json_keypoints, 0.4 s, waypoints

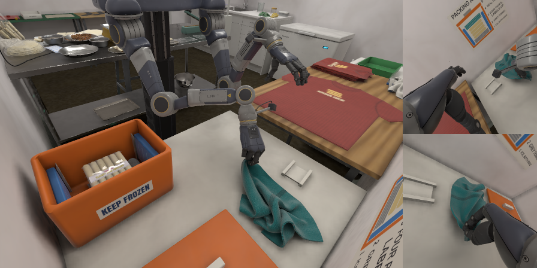R 619 -24 67, 0 0 -100, 91 -42 0, 0, tips 15 40 123, 24 45 124, 7 53 126, -10 43 56, -22 42 51. L 532 189 284, 29 -6 -96, -94 19 -30, 96, tips 15 32 110, 21 -126 111, 3 -126 112, -13 -126 108, -30 -122 88. Base. Camera 894 -515 597, -59 51 -62, 62 78 5
{"right": {"points": [618.1, -23.8, 187.5, 609.6, -19.8, 67.4, 627.7, -28.2, 67.5], "thumb": [15.3, 40.1, 123.3], "index": [24.0, 44.7, 123.7], "middle": [7.4, 52.9, 126.2], "ring": [-10.0, 42.9, 55.9], "little": [-21.7, 41.5, 51.2]}, "left": {"points": [496.9, 196.5, 398.8, 477.2, 200.2, 267.1, 585.9, 178.5, 301.3], "thumb": [15.4, 32.4, 110.2], "index": [21.1, -125.7, 110.6], "middle": [3.5, -126.3, 112.1], "ring": [-13.0, -126.4, 108.4], "little": [-29.8, -121.6, 87.7]}, "base": [0.0, 0.0, 0.000]}

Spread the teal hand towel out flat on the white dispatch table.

{"right": {"points": [619.6, -23.1, 186.6, 610.8, -19.1, 66.6, 628.9, -27.5, 66.7], "thumb": [18.3, 68.1, 110.3], "index": [18.9, 35.4, 118.7], "middle": [4.4, 35.4, 116.7], "ring": [-9.9, 42.6, 55.9], "little": [-21.0, 40.7, 51.8]}, "left": {"points": [498.9, 197.4, 397.8, 478.9, 201.0, 266.1, 587.7, 179.3, 300.0], "thumb": [15.2, 32.7, 109.7], "index": [21.5, -126.5, 110.2], "middle": [3.6, -126.0, 112.0], "ring": [-12.9, -126.0, 108.5], "little": [-29.4, -121.9, 87.2]}, "base": [-91.6, 24.6, -0.052]}
